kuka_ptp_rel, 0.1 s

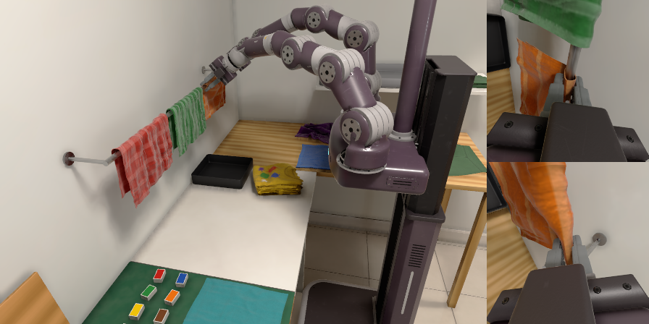R joints 24 9 50 56 50 24 -152, 639 -366 1205, 78 0 -62, 62 -1 78, 17. L joints -41 38 32 32 -47 45 155, 640 -162 1204, 78 0 -62, 62 0 78, 17. Torso joints 796. Base. Camera 128 1053 1565, 26 -84 -48, -96 -27 -5

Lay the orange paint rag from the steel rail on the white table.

R: PTP_REL {A1 0.06, A2 -0.19, A3 -0.04, A4 0.15, A5 -0.08, A6 0.09, A7 0.06}
R: GRIP(11.7)
L: PTP_REL {A1 -0.03, A2 -0.44, A3 0.29, A4 0.24, A5 -0.07, A6 -0.04, A7 0.11}
L: GRIP(12.8)
